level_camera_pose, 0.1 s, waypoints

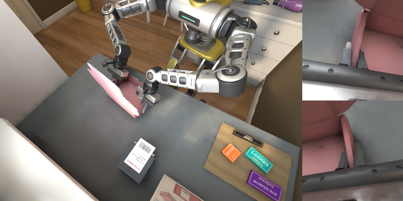R -245 672 480, -40 80 -44, -74 0 67, 9. L -75 675 334, -32 88 -36, -75 0 67, 9. Base. Camera 1459, -4 87 49, 100 5 0
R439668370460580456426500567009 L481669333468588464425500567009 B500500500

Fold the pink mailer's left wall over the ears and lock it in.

R438670370459579455425499566000 L481669334468587464425500566006
